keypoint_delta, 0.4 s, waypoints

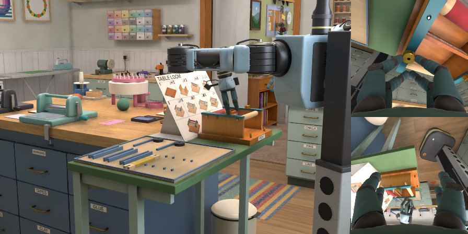R 494 246 2010, -34 88 -34, 71 0 -71, 112, tips 19 -66 131, 19 66 131, -19 66 131, -19 -66 131. L 231 297 1758, 24 97 -4, 16 0 99, 19, tips 19 16 131, 19 -19 132, -19 -6 128, -19 6 128. Base. Camera 435, 0 18 98, 100 0 0

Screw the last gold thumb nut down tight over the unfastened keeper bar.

R500500500t500500500i500500500r500500500 L507500509482501427451501485t500484493i499526488m500513493r500487493 B500500500
